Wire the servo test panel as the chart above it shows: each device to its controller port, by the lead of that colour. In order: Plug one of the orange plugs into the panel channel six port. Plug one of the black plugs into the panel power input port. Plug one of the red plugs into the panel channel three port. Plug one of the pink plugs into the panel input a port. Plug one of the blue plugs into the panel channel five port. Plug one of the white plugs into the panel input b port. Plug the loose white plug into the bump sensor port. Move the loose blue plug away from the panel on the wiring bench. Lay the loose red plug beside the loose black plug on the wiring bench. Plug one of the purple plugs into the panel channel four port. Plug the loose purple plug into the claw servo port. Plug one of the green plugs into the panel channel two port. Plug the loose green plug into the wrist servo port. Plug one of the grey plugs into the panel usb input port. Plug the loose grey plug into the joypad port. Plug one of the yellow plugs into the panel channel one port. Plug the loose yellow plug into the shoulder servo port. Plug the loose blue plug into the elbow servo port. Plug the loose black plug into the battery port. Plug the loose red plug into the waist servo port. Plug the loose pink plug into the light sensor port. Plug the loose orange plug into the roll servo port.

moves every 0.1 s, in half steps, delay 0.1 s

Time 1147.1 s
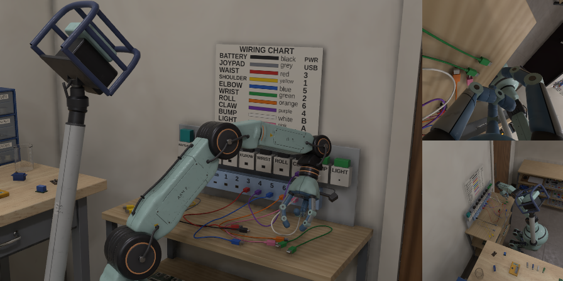C513 R566651602473585455455448427038t500528602i523513647m477513647e509584589

R498514499
hold
hold
hold
R500516503500504500500
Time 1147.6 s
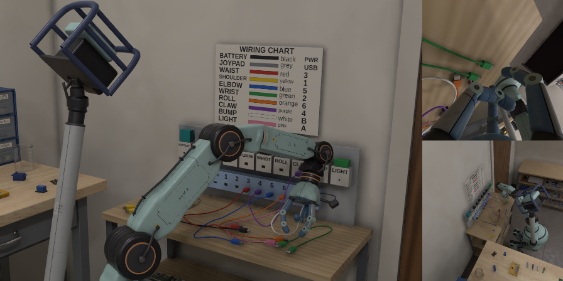C513 R566653602472585456455448428038t500528602i523513647m477513647e509584589

R500534503500508500500
R500546503500510500500
R500548503500508500500
R499538502500504500500
R500526500
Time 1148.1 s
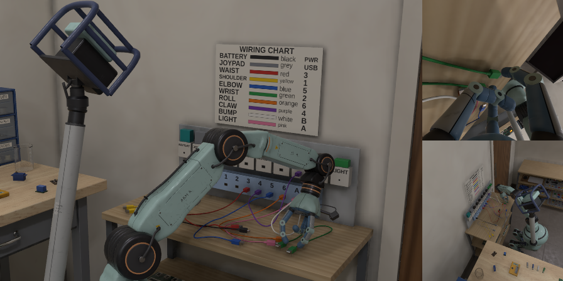C513 R566664603469585457450447431038t500528602i523513647m477513647e512587591

R500514500
hold
hold
hold
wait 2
Ri492495501m509495501
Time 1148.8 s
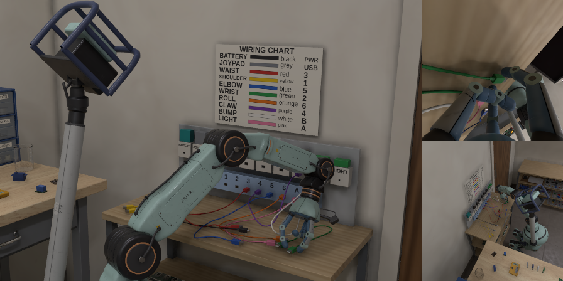C513 R566666603469585458450447431038t500528602i523513647m477513647e512588591

Ri483490492m517490492
Ri483490492m517490492
Ri483490490m517490490
Ri483493489m517493489
Ri482496489m519496489
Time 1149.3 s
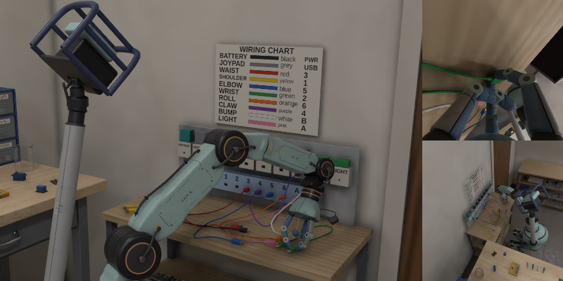C513 R566666603469585458450447431021t500528602i514503643m487502643e512588591

Ri482498490m518499490
hold
Rt500500498
hold
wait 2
R500488500
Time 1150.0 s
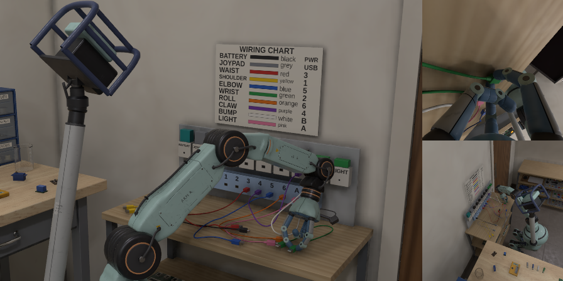C513 R566666603469585458450447431020t500528600i513502642m487502642e512588591

R500474500
R499456502501494498500
R499444502501484498500
R498440506500470500500
R498442509500458500500
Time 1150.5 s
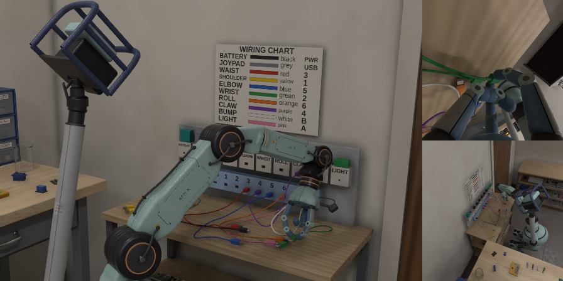C513 R566654603475586455459448425020t500528600i513502642m487502642e508583590

R498444509501452498500
R496444507501448498500
R496446507503448500500
R498446506502448501500
R498446506500448500500
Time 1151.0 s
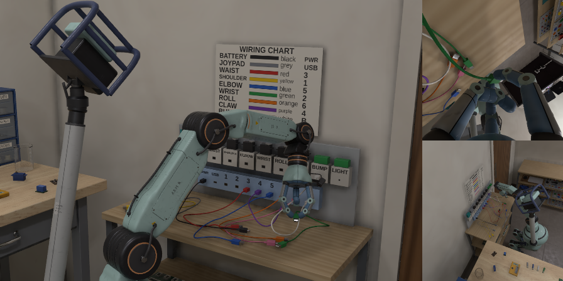C513 R566638605499586450499450414020t500528600i513502642m487502642e495573588

R498446506501448498500
R497446503503448500500
R497444503502448501500
R497444503502448501500
R499446502502448501500
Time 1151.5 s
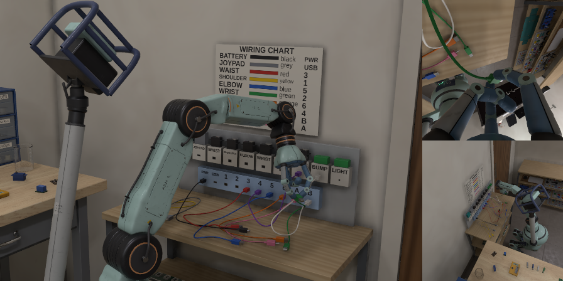C513 R566623607523587457541451423020t500528600i513502642m487502642e483564581

R499446502503448500500
R499446502504448501500
R500444500503448503500
R501444498502448501500
R501444498502448501500
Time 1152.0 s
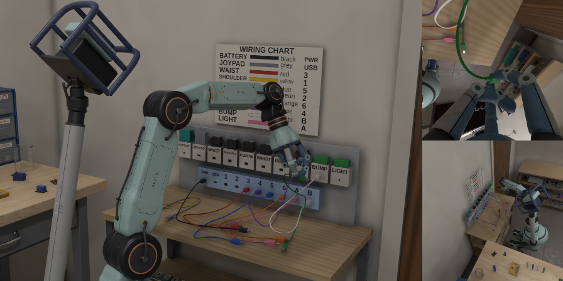C513 R566608607539588474574453451020t500528600i513502642m487502642e471558573

R501444498502446501500
R504444498502446501500
R504446498500448503500
R504446498499448502500
R504446498500448500500
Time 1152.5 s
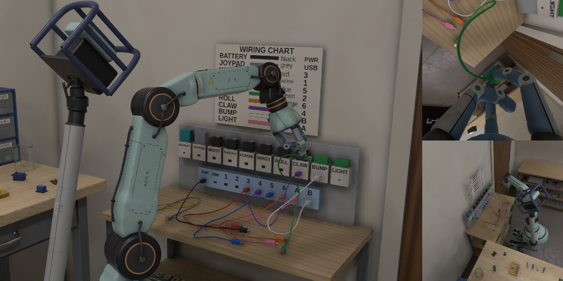C513 R567593607545589496589455493020t500528600i513502642m487502642e465556568

R504446498502448501500
R507442498500448503500
R508438499500454497500
R507428501502462491500
R505412504506476484500
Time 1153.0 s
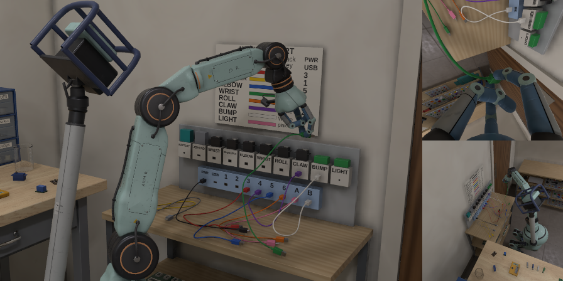C513 R568576608544588517582453532020t500528600i513502642m487502642e467557569

R508400507510490477500
R506394508511498472500
R506398508511500472500
R506408508511500475500
R508418507511500478500
